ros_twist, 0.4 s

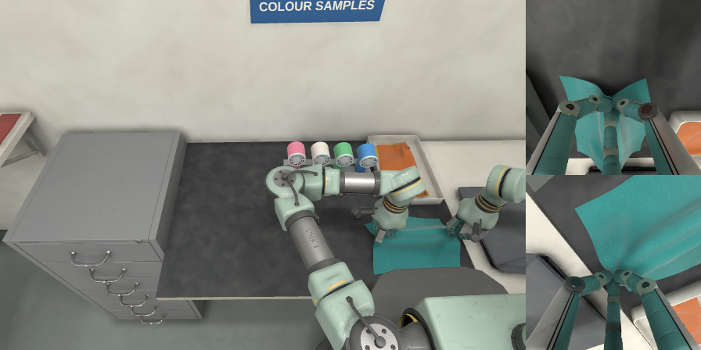R 375 -177 63, 1 4 -100, 89 46 2, 2, tips 0 -10 147, 7 4 149, -7 4 148. L 384 44 63, 0 -4 -100, 89 46 -2, 1, tips 0 6 147, 7 -7 140, -4 -9 148. Base. Camera -50 390 892, 63 -1 -78, -4 -100 -2

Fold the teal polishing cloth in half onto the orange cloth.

right_twist: {linear: {x: 0.001, y: 0.007, z: 0.050}, angular: {x: 0.00, y: 0.00, z: 0.00}}
right_gripper: {position: 0.018}
right_thumb: {thumb_x: 0.000, thumb_y: 0.000, thumb_z: 0.000}
right_index: {index_x: 0.000, index_y: 0.000, index_z: 0.000}
right_middle: {middle_x: 0.000, middle_y: 0.000, middle_z: 0.000}
left_twist: {linear: {x: 0.000, y: -0.006, z: 0.050}, angular: {x: 0.00, y: 0.00, z: 0.00}}
left_gripper: {position: 0.010}
left_thumb: {thumb_x: 0.000, thumb_y: 0.000, thumb_z: 0.000}
left_index: {index_x: 0.000, index_y: 0.000, index_z: 0.000}
left_middle: {middle_x: 0.000, middle_y: 0.000, middle_z: 0.000}
cmd_vel: {linear: {x: 0.000, y: 0.000}, angular: {z: 0.000}}
